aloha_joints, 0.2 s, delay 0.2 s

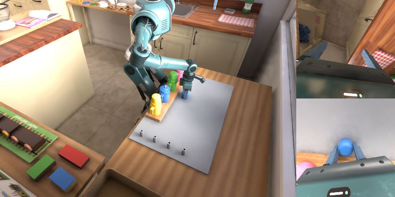R joints 73 80 -94 114 -101 73 26, 362 -381 32, 0 0 -100, 17 -99 0, 44. L joints -21 126 27 88 123 -92 14, 430 416 341, 0 0 -100, 0 100 0, 110. Torso joints 361. Base. Camera 400 -1276 791, -22 70 -68, 95 30 0
[-0.372, 2.205, 0.472, 1.542, 2.155, -1.605, 0.249, 1.00, 1.274, 1.397, -1.635, 1.986, -1.767, 1.269, 0.448, 0.40, 0.361, 0.000, 0.000, 0.000]

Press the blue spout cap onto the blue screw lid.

[-0.371, 2.204, 0.472, 1.543, 2.155, -1.605, 0.249, 1.00, 1.320, 1.439, -1.588, 2.019, -1.717, 1.347, 0.424, 0.33, 0.361, 0.000, 0.000, 0.000]
